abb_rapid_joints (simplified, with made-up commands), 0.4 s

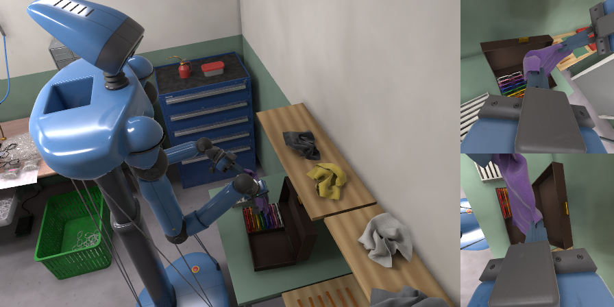R joints -3 -4 128 22 -96 -77, 468 -112 358, 41 39 -82, 91 -13 40, 2. L joints -18 -22 131 27 -54 -21, 424 15 370, 64 -60 -47, -63 -77 12, 2. Torso joints 841. Base. Camera 201 -1064 1463, 12 75 -66, 97 -24 -9
T_ROB_R: MoveAbsJ [-3.0,-3.6,128.4,22.0,-96.4,-76.5], v10, fine, tool0;
T_ROB_R: g_MoveTo 2.3;
T_ROB_L: MoveAbsJ [-18.4,-21.8,131.5,27.0,-53.6,-21.4], v10, fine, tool0;
T_ROB_L: g_MoveTo 1.9;
Set_torso [840.6];
Set_base [0.0,0.0,0.0];

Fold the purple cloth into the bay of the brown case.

T_ROB_R: MoveAbsJ [-2.6,-6.2,127.9,23.2,-91.9,-77.4], v40, fine, tool0;
T_ROB_R: g_MoveTo 0.0;
T_ROB_L: MoveAbsJ [-21.1,-15.6,137.7,14.4,-71.1,-11.9], v150, fine, tool0;
T_ROB_L: g_MoveTo 0.3;
Set_base [0.0,0.2,0.0];
